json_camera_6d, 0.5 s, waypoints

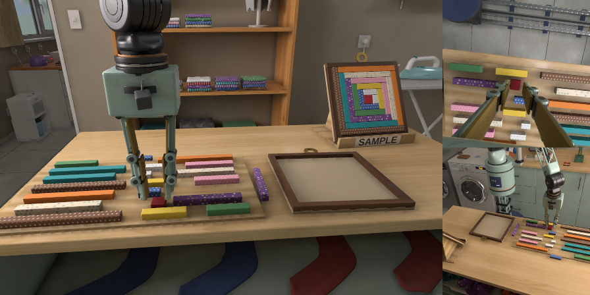R -136 80 599, 0 92 40, -100 3 -5, 36. Base. Camera 371, 0 -92 -40
{"arm": {"position": [-0.136, 0.080, 0.599], "rotation": [0.059, 0.397, -0.916, -0.998, 0.027, -0.053], "gripper": 0.036}, "base": [0.000, 0.000, 0.000]}

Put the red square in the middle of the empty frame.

{"arm": {"position": [-0.136, 0.102, 0.608], "rotation": [0.060, 0.398, -0.915, -0.998, 0.027, -0.054], "gripper": 0.036}, "base": [0.000, 0.000, 0.000]}
